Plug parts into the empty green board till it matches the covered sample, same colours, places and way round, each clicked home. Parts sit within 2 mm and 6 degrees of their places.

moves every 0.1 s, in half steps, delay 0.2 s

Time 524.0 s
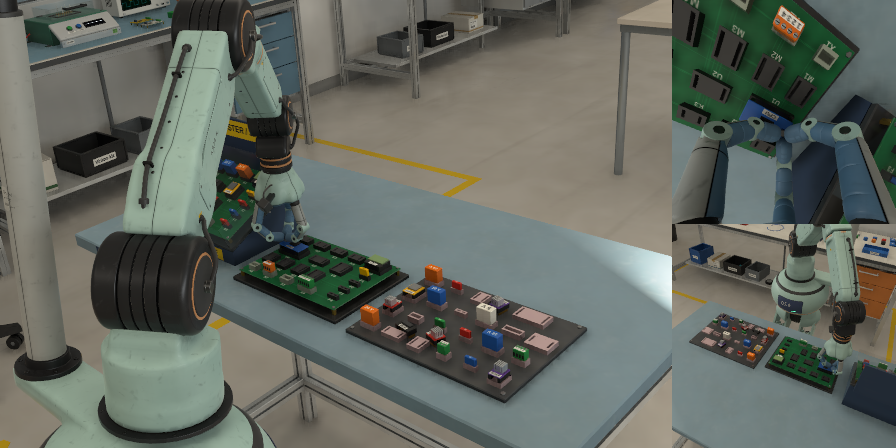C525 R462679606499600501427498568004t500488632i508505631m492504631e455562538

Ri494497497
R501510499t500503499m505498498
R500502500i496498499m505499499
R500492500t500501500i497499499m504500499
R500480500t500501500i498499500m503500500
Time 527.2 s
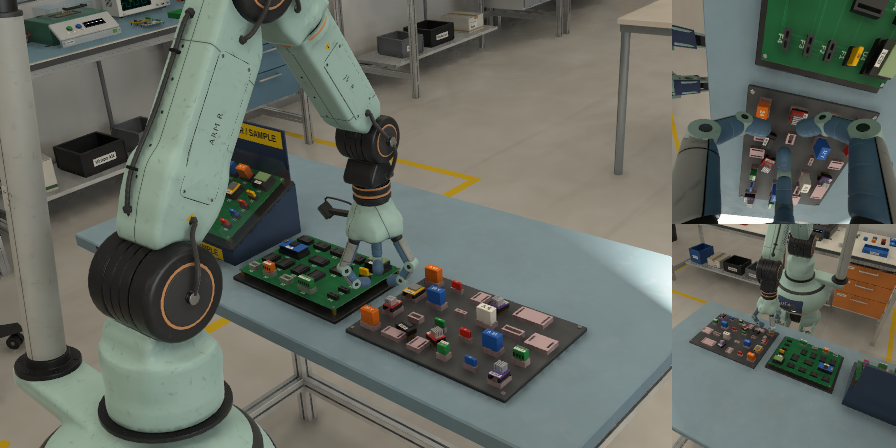C525 R508670539499600500594501534032t500476633i521511633m479512633e474538500

R519520471499524499500
R507510487499510499500
R504504496
hold
R500500500500500500500
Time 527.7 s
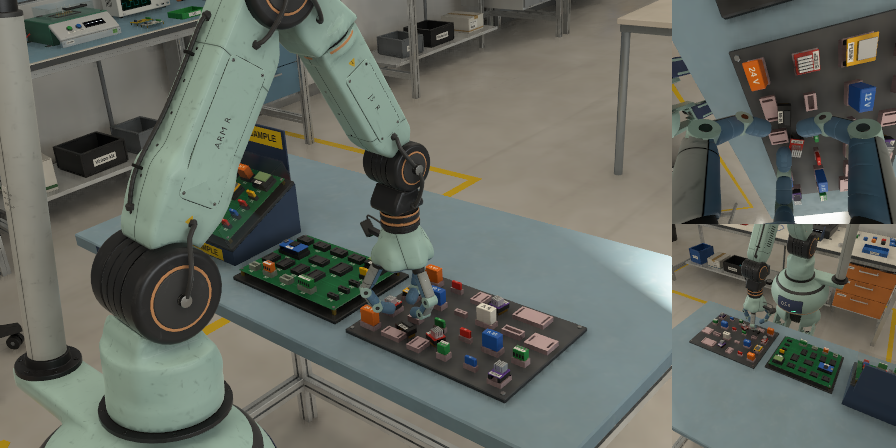C525 R514676529500600499600500506032t500476633i521511633m479512633e478540499

hold
hold
R500512500
R500526500
R500532500500498500500
R501532501
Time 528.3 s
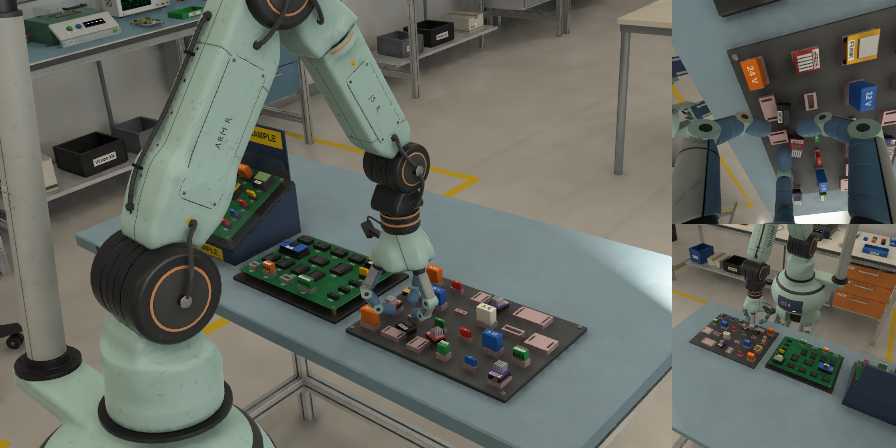C525 R514677529500600499600500506032t500476633i521511633m479512633e480542500

R500524500
R500516500
hold
hold
hold
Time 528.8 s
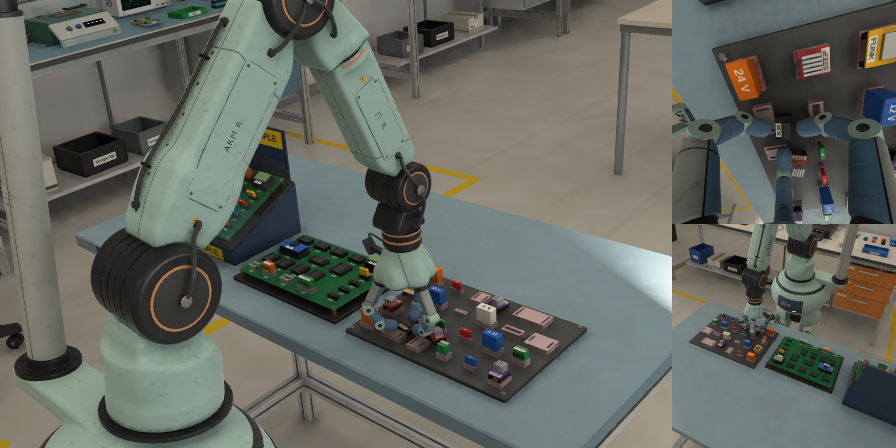C525 R514684529500600499600500507032t500476633i521511633m479512633e483545503

R500502500
R500504500
R500504500
hold
hold
Rt500506500i495498500m504497500
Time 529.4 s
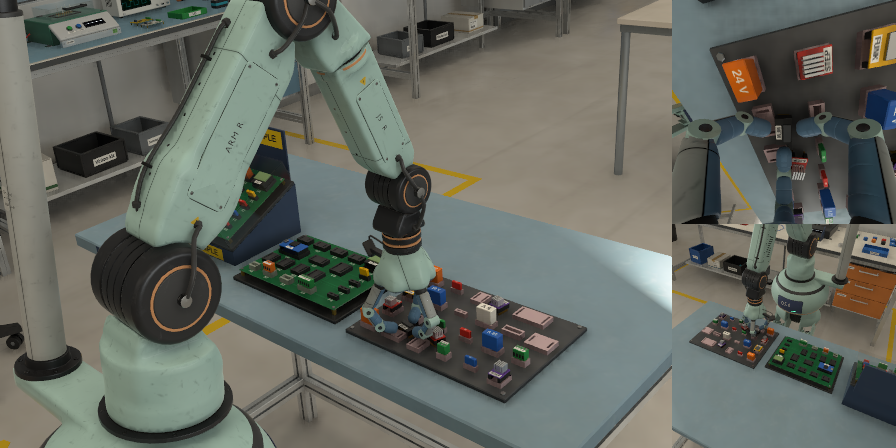C525 R514684529500600499600500507032t500476633i521511633m479512633e483545503

hold
Rt500505500i495498500m504498500
Rt500503500i496497500m505498500
Rt500503500i496497500m505498500
Rt500499499i499499499m501500499
Rt500501498i496498497m503498497
